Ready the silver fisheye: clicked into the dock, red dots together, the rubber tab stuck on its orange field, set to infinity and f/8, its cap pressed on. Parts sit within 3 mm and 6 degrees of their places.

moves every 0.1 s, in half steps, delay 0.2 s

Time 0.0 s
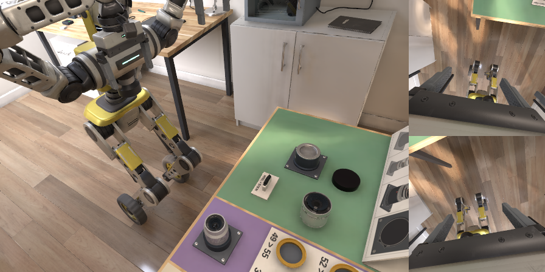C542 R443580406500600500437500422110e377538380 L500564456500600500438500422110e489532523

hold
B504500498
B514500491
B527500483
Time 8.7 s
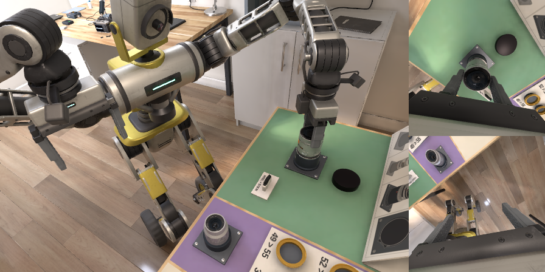C542 R439580338500600500419500441110e372552344 L555618374500600500499500400058e558556446

L500530500
L502530500
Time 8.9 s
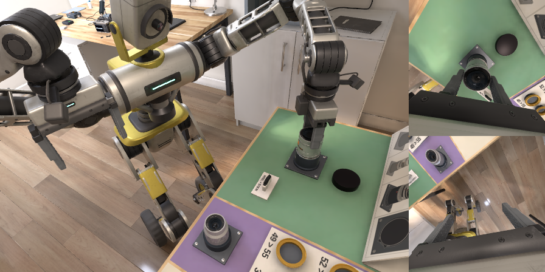C542 R439580338500600500419500441110e372552344 L554618374500600500500500400058e559557446

hold
L500522500
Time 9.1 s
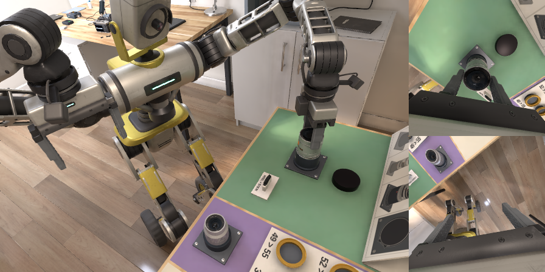C542 R439580338500600500419500441110e372552344 L555618374500600499500499400058e559557445

L500512500
L500504500
L500498500
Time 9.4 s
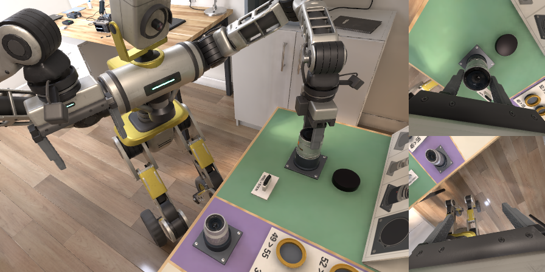C542 R439580338500600500419500441110e372552344 L555618374500600500500500400058e559557446

L500496500
hold
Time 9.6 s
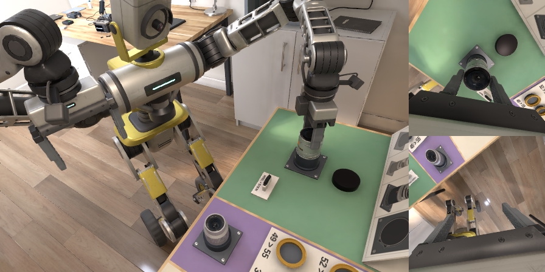C542 R439580338500600500419500441110e372552344 L555618374500600500500500400058e559557446

hold
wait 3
L500500500502500500528
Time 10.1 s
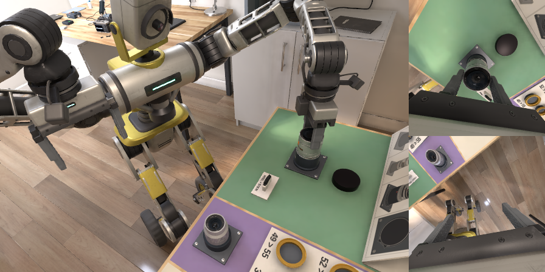C542 R439580338500600500419500441110e372552344 L555618374500600500499500400058e559557446

hold
hold
hold
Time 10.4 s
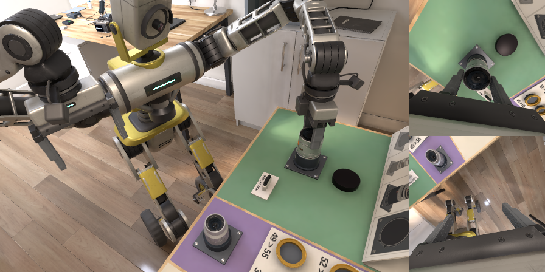C542 R439580338500600500419500441110e372552344 L555618373500600500500500400082e559557446

L500496502500500500500
L500472502
